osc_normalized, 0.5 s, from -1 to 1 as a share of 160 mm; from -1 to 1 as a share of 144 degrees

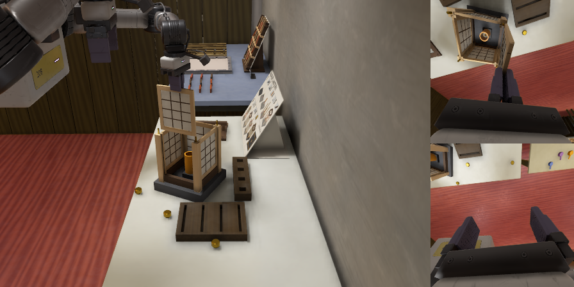R 319 -227 642, 0 0 -100, 9 -100 0, 94. L 420 166 426, 0 0 -100, -45 -89 0, 5. Base. Camera 577 -1088 854, -3 89 -45, 100 2 -2

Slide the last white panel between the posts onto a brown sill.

[0.000, 0.000, 0.000, 0.000, 0.000, 0.000, -1.00, -0.027, 0.048, -0.133, 0.000, 0.000, 0.000, 1.00, 0.000, 0.000, 0.000]
